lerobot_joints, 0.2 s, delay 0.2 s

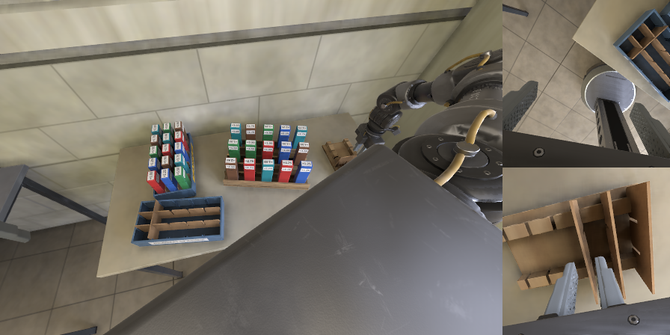R joints 75 84 -125 74 -41 11 -163, 267 -726 936, 0 0 -100, -92 38 0, 22. L joints 127 48 -122 126 -73 18 164, 429 330 1238, 0 0 -100, 0 -100 0, 110. Torso joints 937. Base. Head -35 57. Camera 106 -39 1619, 44 -31 -84, -57 -82 0
{"right_j1.pos": 74.6, "right_j2.pos": 84.3, "right_j3.pos": -125.1, "right_j4.pos": 74.0, "right_j5.pos": -40.6, "right_j6.pos": 10.6, "right_j7.pos": -162.5, "right_grip.pos": 20, "left_j1.pos": 127.4, "left_j2.pos": 47.7, "left_j3.pos": -122.5, "left_j4.pos": 125.9, "left_j5.pos": -73.0, "left_j6.pos": 17.6, "left_j7.pos": 163.8, "left_grip.pos": 100, "t1.pos": 936.6, "forward.pos": 0.0, "left.pos": 0.0, "turn_left.pos": 0.0, "pan.pos": -34.7, "tilt.pos": 57.3}

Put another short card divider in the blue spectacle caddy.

{"right_j1.pos": 64.7, "right_j2.pos": 78.3, "right_j3.pos": -127.0, "right_j4.pos": 68.0, "right_j5.pos": -29.0, "right_j6.pos": 14.5, "right_j7.pos": -157.5, "right_grip.pos": 20, "left_j1.pos": 127.4, "left_j2.pos": 47.8, "left_j3.pos": -122.5, "left_j4.pos": 126.1, "left_j5.pos": -73.0, "left_j6.pos": 17.6, "left_j7.pos": 163.9, "left_grip.pos": 100, "t1.pos": 936.6, "forward.pos": 0.0, "left.pos": 0.0, "turn_left.pos": 0.0, "pan.pos": -34.6, "tilt.pos": 57.3}
